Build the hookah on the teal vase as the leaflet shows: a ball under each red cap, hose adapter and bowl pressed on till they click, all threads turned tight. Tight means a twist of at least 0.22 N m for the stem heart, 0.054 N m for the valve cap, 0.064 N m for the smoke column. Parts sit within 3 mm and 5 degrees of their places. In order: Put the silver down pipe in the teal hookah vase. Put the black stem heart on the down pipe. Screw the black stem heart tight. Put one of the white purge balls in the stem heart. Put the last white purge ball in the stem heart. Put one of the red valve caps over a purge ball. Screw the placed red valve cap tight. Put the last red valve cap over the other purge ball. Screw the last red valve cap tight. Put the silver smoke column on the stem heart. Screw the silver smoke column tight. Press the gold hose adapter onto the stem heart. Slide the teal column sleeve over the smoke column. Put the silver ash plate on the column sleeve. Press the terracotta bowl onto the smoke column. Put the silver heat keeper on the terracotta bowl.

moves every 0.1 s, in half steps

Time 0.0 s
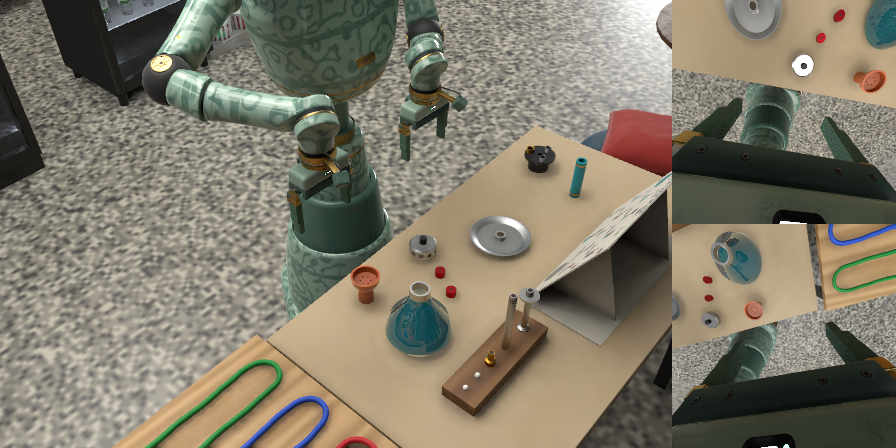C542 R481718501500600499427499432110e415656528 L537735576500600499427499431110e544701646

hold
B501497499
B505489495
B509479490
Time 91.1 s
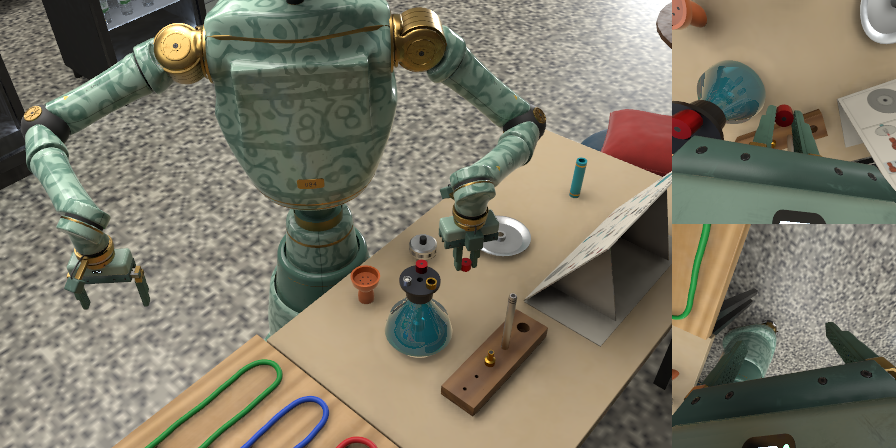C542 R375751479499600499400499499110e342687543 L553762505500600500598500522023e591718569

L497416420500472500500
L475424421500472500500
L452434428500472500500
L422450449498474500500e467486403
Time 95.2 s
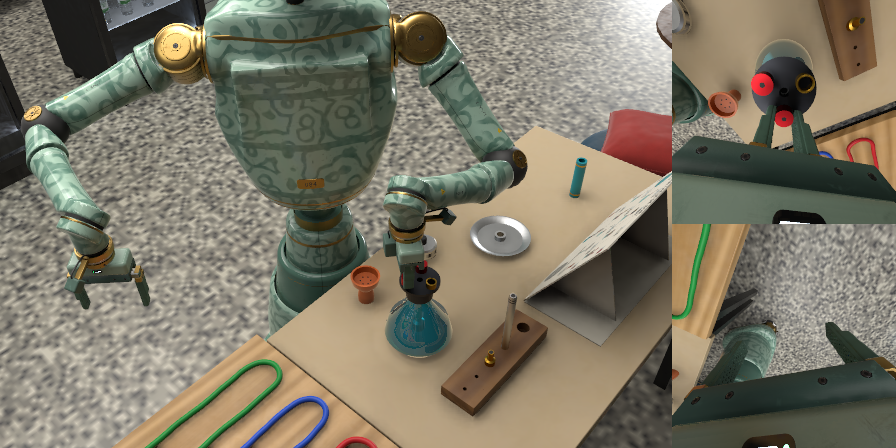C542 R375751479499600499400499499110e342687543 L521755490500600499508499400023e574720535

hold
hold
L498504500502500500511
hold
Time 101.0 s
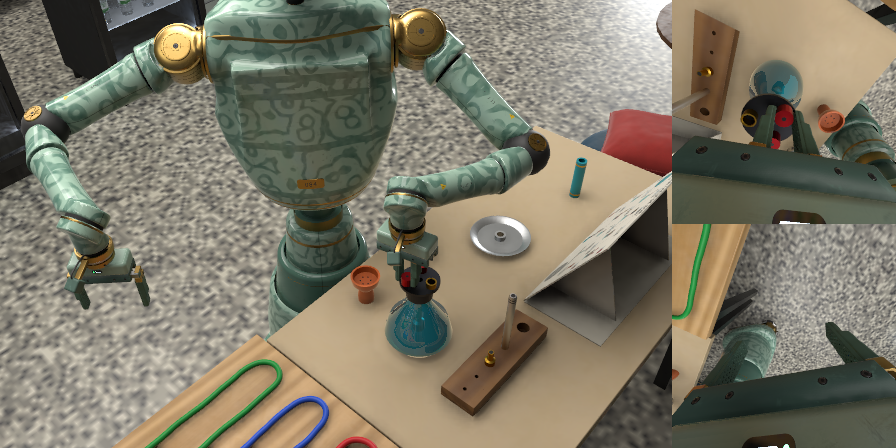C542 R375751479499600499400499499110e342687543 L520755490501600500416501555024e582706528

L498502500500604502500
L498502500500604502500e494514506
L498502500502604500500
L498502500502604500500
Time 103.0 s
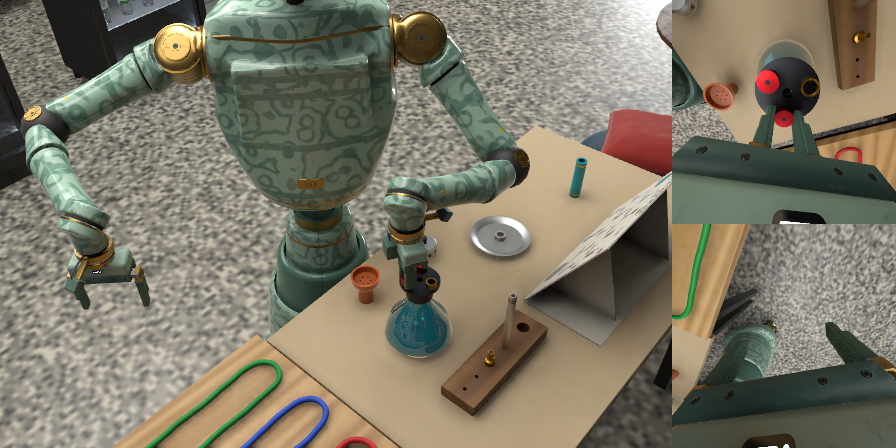C542 R375751479499600499400499499110e342687543 L520755490500600500517500401024e575719535

L498500500500540500500
hold
hold
hold
L498500500500500502510
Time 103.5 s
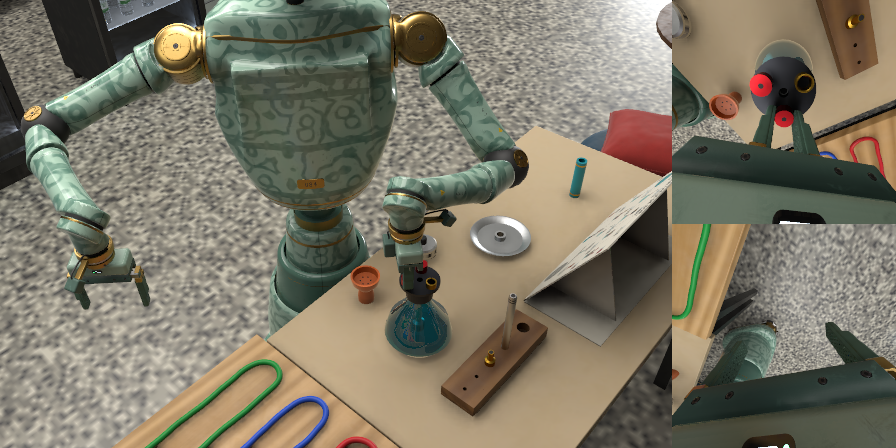C542 R375751479499600499400499499110e342687543 L520755490501600500507500400024e575719535

Le494508506
hold
L500500502
L502500502500474498500
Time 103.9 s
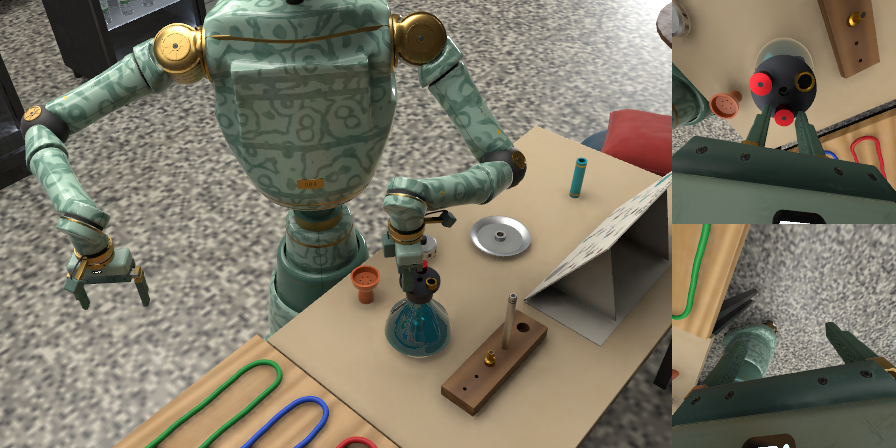C542 R375751479499600499400499499110e342687543 L520756490500600500507500400034e574720536

L502500500500430498500
L500498500498398500500e512486492
L500500502498388500500
L500498502498388500500e510486494
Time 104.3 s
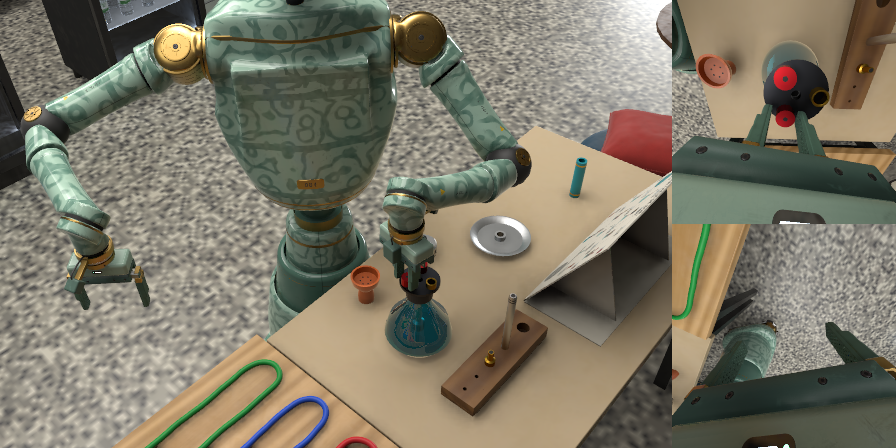C542 R375752479499600499400499499110e342687543 L520756490500600499566500425034e576717534

L500498500500388500500
L500498500500388500500
L502500500500388500500e508488494
L502500500498388500500
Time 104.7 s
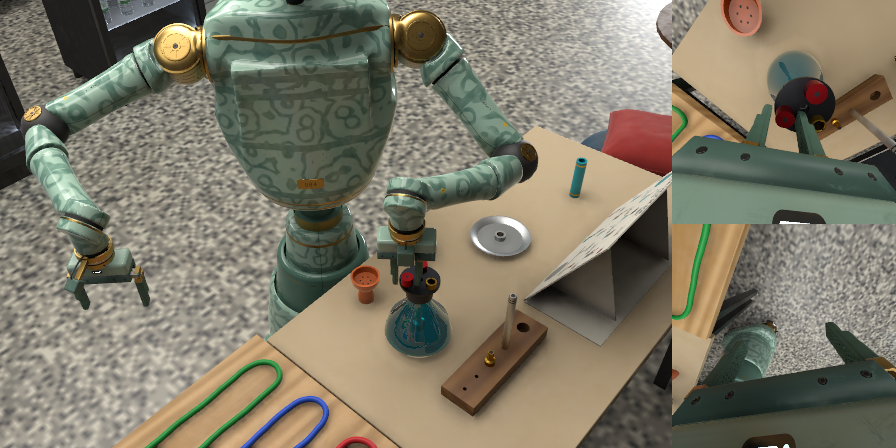C542 R375752479499600499400499499110e342687543 L520756490500600500600500498034e578714532

L500500502498388498500
L500498502500388498500e506488492
L500498500500388500500
L500500500500386500500
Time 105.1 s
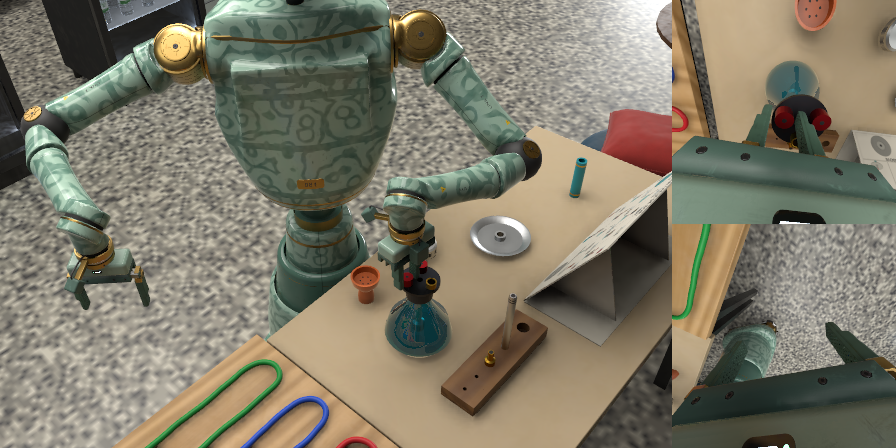C542 R375752479499600499400499499110e342687543 L520756490500600500576500565034e580711531

L500498500498388500500e506490496
L500498502498390500500
L500498502500390500500
L500500500500386500500e504488494
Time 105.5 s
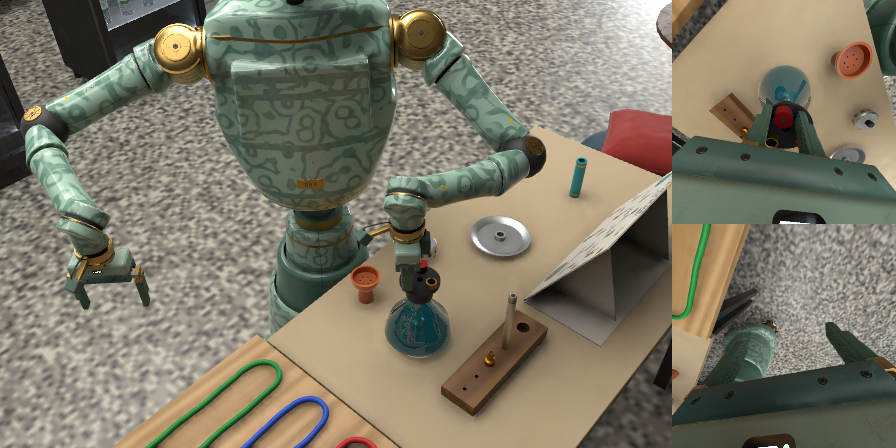C542 R375751479499600499400499499110e342687543 L520755490500600499493501600034e581709530

L500500500500386500500
L500498502500388500500
L500498500500388500500e504492496
L500500500500388498500
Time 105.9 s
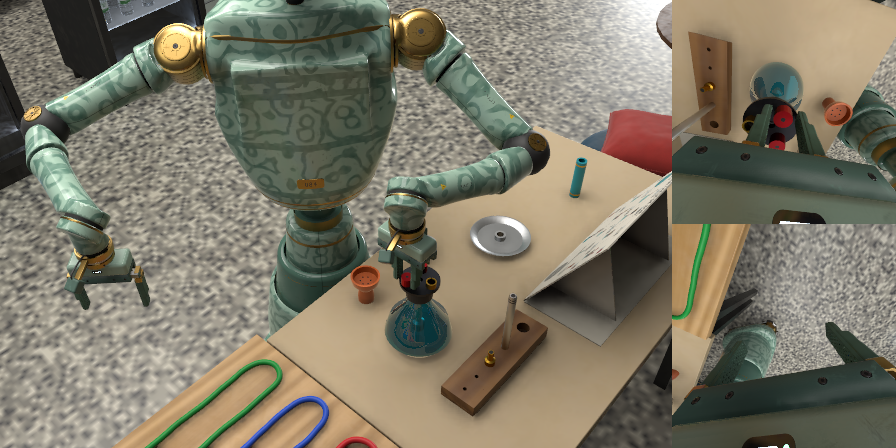C542 R375751479499600499400499499110e342687543 L520755490500600500421500561034e582706529

L500498500500388498500
L500498502498388500500e504492498
L502498502498388500500
L502500502498388500500
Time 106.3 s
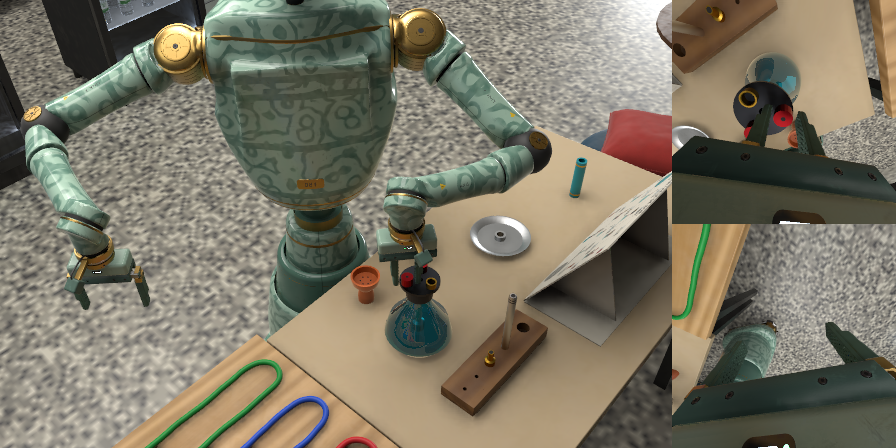C542 R375751479499600499400499499110e342687543 L520755491500600500400500493034e583704528

L500500500500386500500
L500498500500412500500
L500498500500458500500
hold
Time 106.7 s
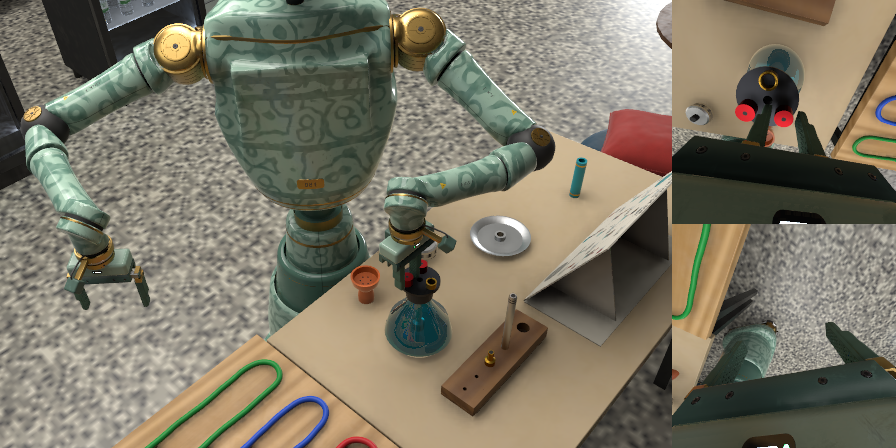C542 R375751479499600499400499499110e342687543 L520755490500600500429500430034e584702526

hold
L500500500500500500486
Le498508504
hold
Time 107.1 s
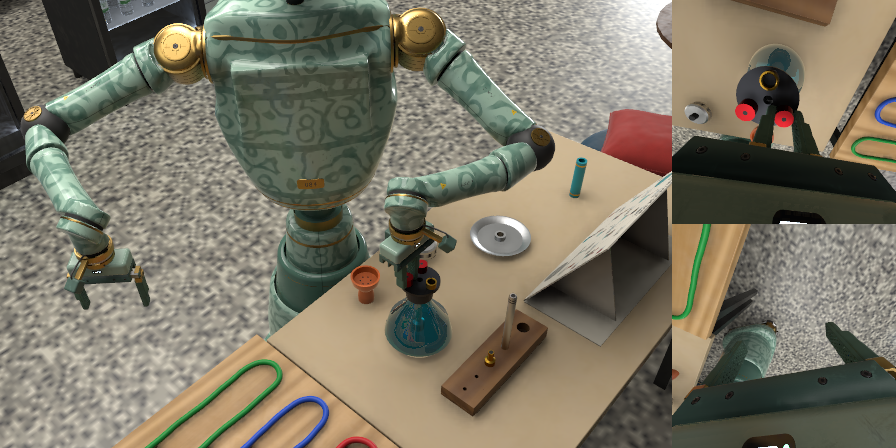C542 R375751479499600499400499499110e342687543 L520755490500600500429500429024e584703527

hold
L500500500500508500500
L500500500500546500500
L500500500500588500500
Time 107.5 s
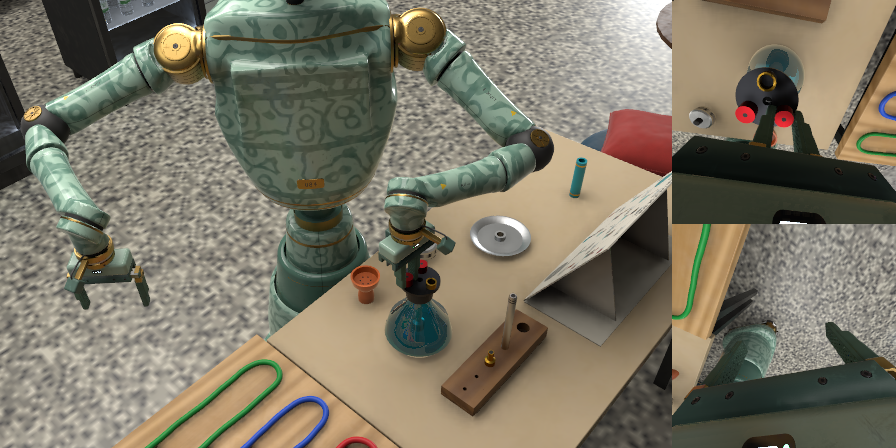C542 R375751479499600499400499499110e342687543 L520755490500600500420500440024e583703527

L500500500500608500500
L500500500500612502500e496514508
L498502500502612502500
L498502500502612500500
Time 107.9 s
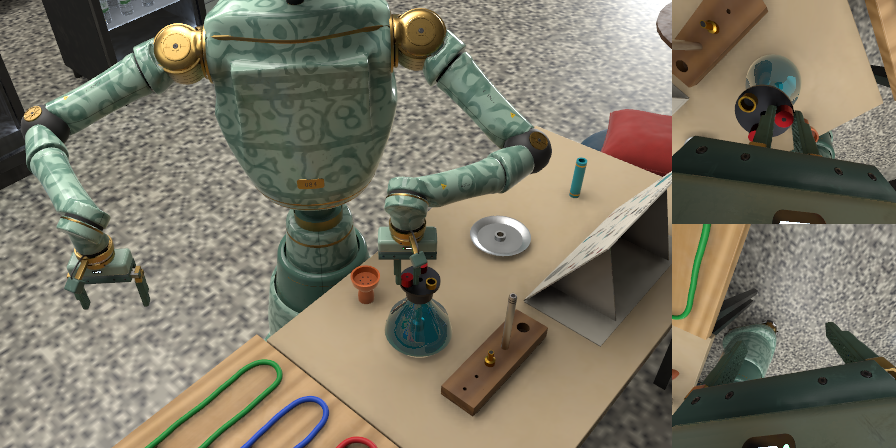C542 R375751479499600499400499499110e342687543 L520755490500600500400500507024e583705528

L498502500500612500500
L498502500500614502500e496514508
L498502500502612502500
L498502500502612500500
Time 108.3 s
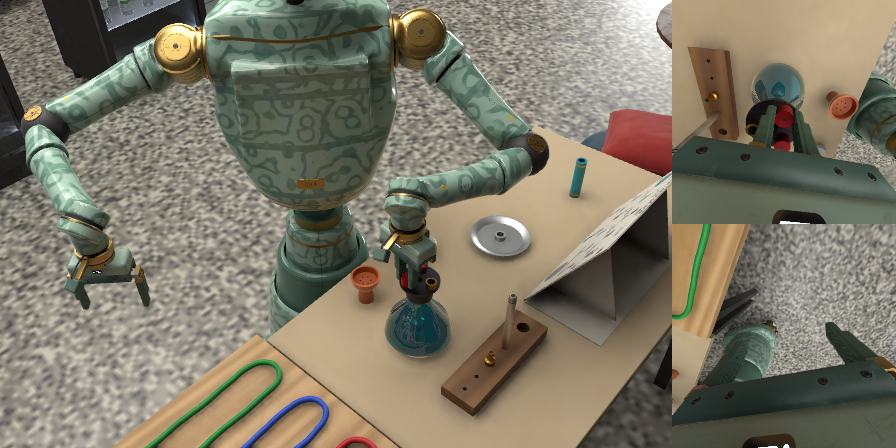C542 R375751479499600499400499499110e342687543 L520756490500600500438500578024e582707529

L498502502500612500500e494514508
L498502502500612502500
L498502500502612502500
L498502500502612500500e492516506
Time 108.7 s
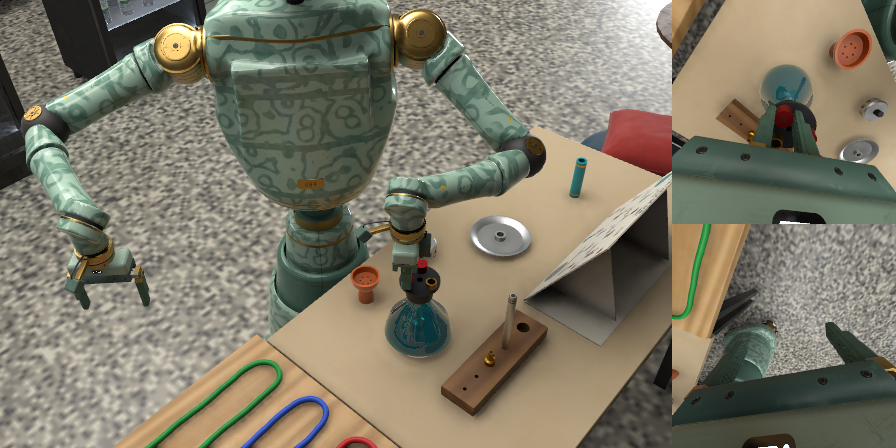C542 R375751479499600499400499499110e342687543 L520756490500600500527500596024e581709530

L498502502500612500500
L498502502502612502500
L498502502502610502500e492514506
L498500502502612502500
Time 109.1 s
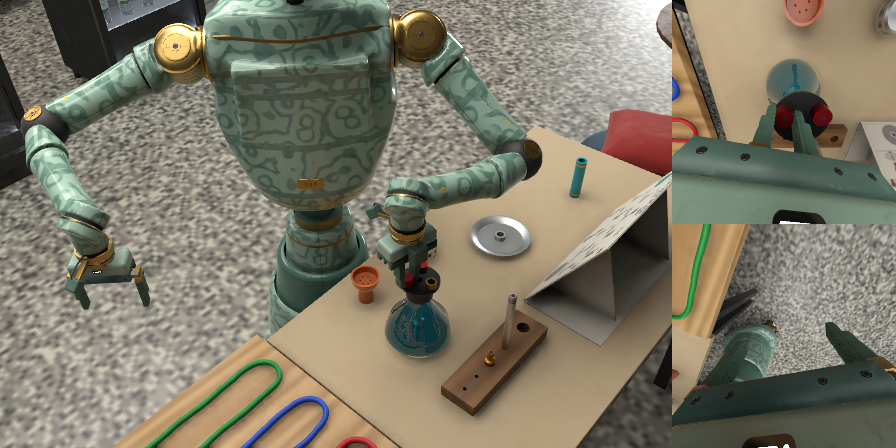C542 R375751479499600499400499499110e342687543 L520756490500600500589500546024e580712531

L498500500500612500500
L498500500500612500500e490516510
L498500500500614502500
L498500502502614502500
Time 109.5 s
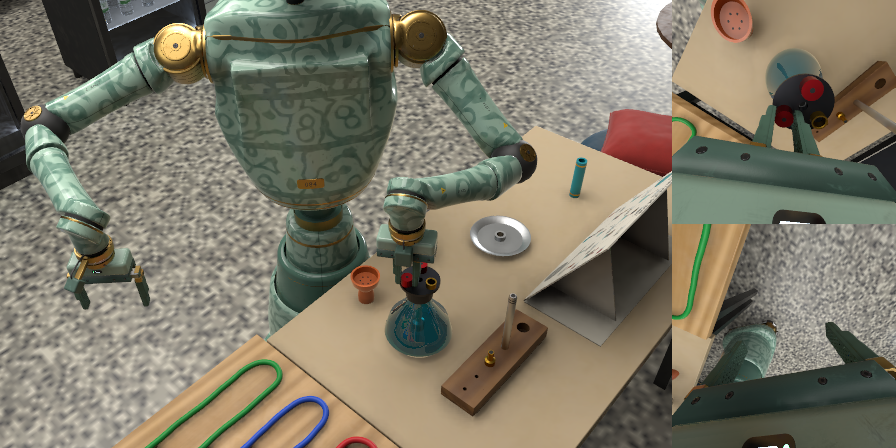C542 R375751479499600499400499499110e342687543 L520756490500600499594500465024e578715533

L498500502502612500500e488518508
L498500500502610500500
L498500500502612502500
L498500502502606502500
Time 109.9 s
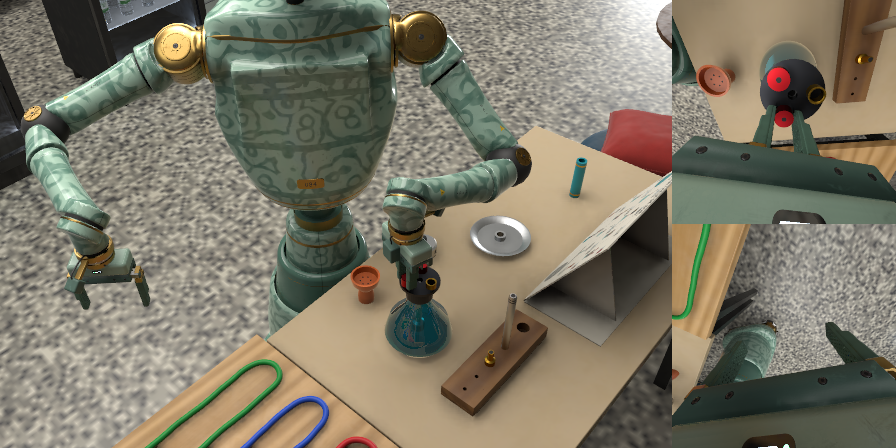C542 R375751479499600499400499499110e342687543 L520756490501600500547499412024e576718534

L498500502500568502500
hold
L500500502500504500500
hold
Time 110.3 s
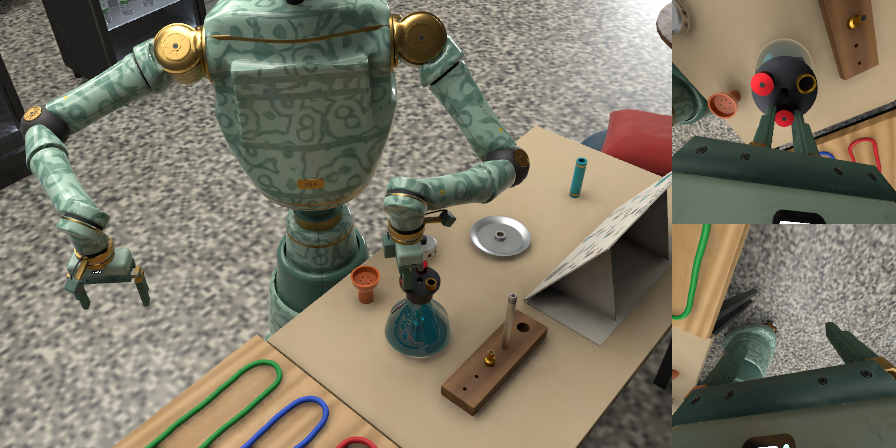C542 R375751479499600499400499499110e342687543 L520756490500600499509499400023e575719535

L500500502500502500511
hold
hold
L500500500
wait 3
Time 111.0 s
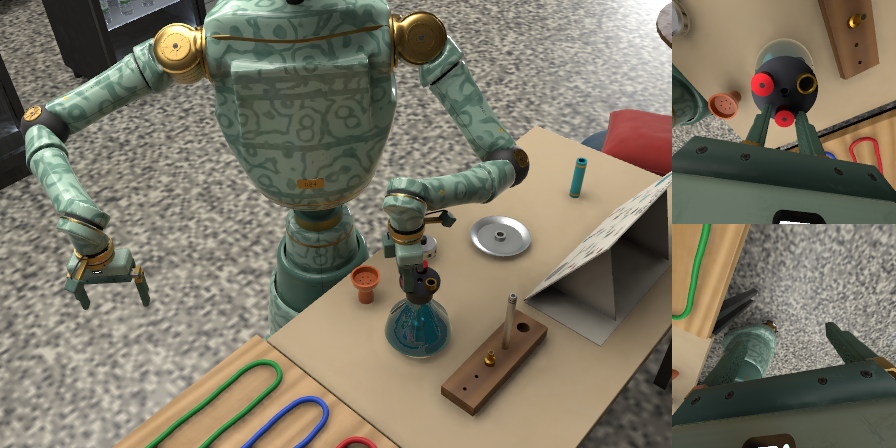C542 R375751479499600499400499499110e342687543 L520756490500600499508499400034e575719535

L500498500500500500482
hold
hold
hold
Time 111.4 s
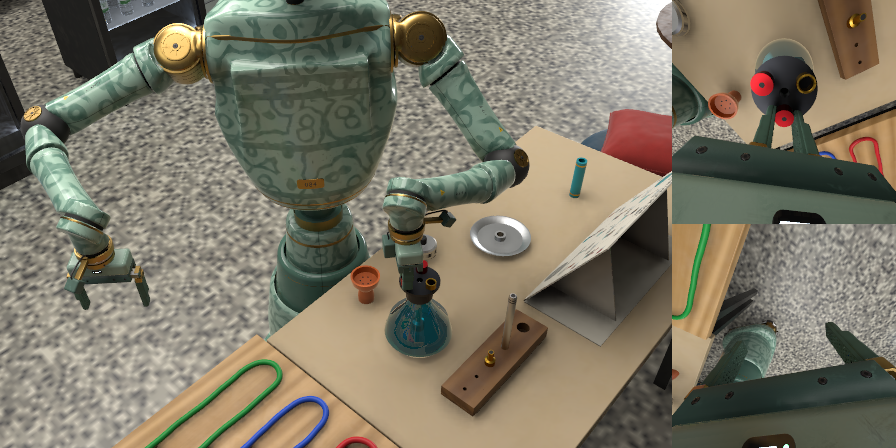C542 R375751479499600499400499499110e342687543 L520756490500600499508499400023e575719535

L500500502500504500493e496506502
L500500502500512500500e494508504
L500500500500514500500
L500500500500510500500
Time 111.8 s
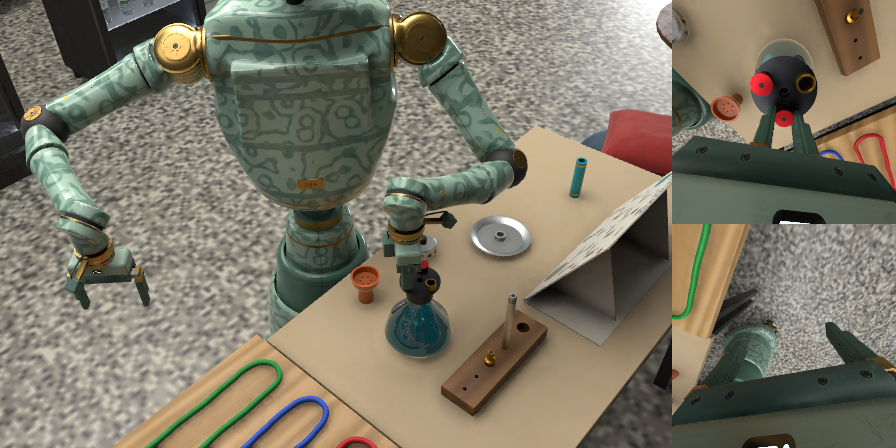C542 R375751479499600499400499499110e342687543 L520756491500600500502500400023e574720536

hold
hold
hold
L500500500500502500511
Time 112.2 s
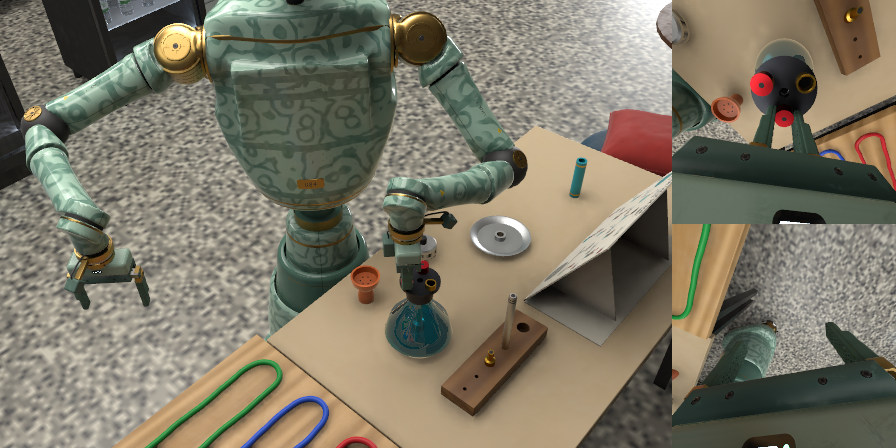C542 R375751479499600499400499499110e342687543 L520756491500600499501499400023e574720536

hold
hold
hold
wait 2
L502476500500498500506
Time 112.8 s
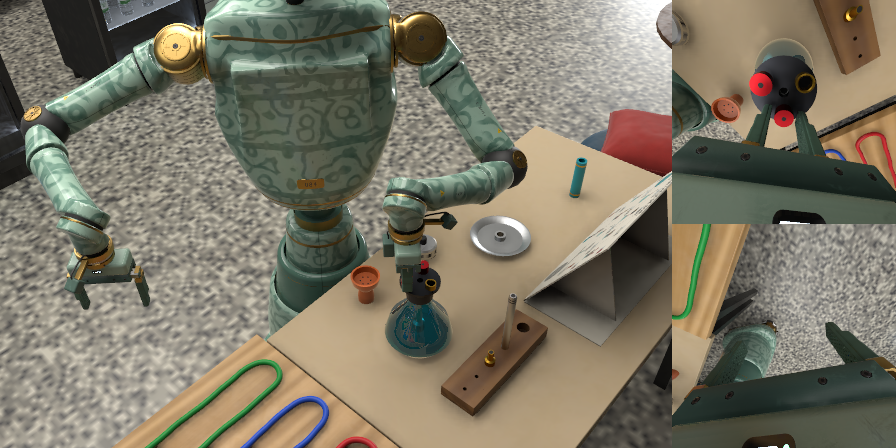C542 R375751479499600499400499499110e342687543 L520756490500600500500500400034e574720535

L508454500500494500500
L538448491500480500500
L571456482500460500500
L597466475500444500500e557456522
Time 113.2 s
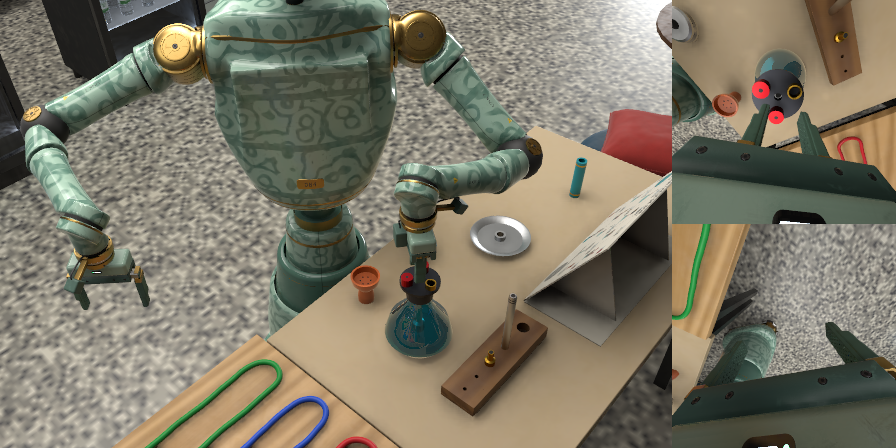C542 R375752479499600499400499499110e342687543 L528746488500600499516499401040e582711533

L611476472500432500500e555462532
L615484470500428500500e549464536
L617488470500426500500e543466535
L615494470500430500500
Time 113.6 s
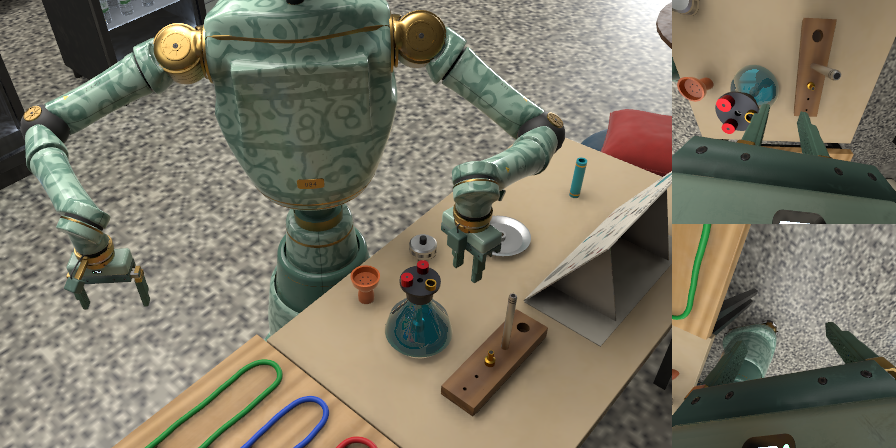C542 R375751479499600499400499499110e342687543 L552743482500600500563500422040e593703541

L607502472500438498500
L581508479500456498500
L554512486498472498500
L526510493498488498500
